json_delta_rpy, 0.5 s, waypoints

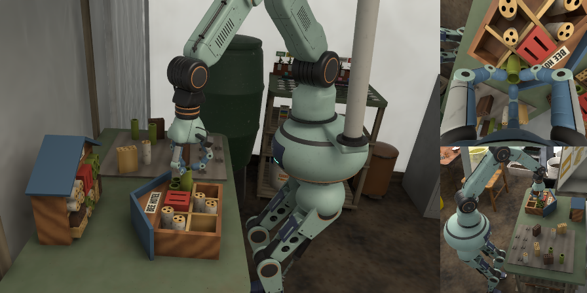R 397 322 139, -1 1 -100, 100 6 -1, 23, tips 0 -20 132, 17 9 132, -17 9 132. Base. Camera 407 1110 581, -11 -90 -43, -99 9 7

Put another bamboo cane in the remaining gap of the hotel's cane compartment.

{"arm": {"position": {"x": -0.8, "y": 1.1, "z": -27.2}, "grip": 0.06, "thumb": {"thumb_x": 0.0, "thumb_y": 4.0, "thumb_z": -2.2}, "index": {"index_x": -6.6, "index_y": -2.5, "index_z": -3.7}, "middle": {"middle_x": 5.3, "middle_y": -4.6, "middle_z": -4.0}}, "base": {"forward": -0.1, "left": -0.1, "turn_left": 0.0}}
